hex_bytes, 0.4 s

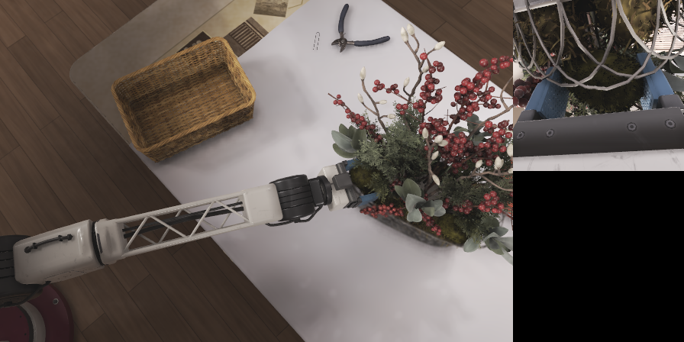R 210 949 306, 95 18 27, -27 0 96, 76. Camera 1124, -5 94 33, 100 5 0

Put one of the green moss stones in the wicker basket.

82B9237B890581B83C48E
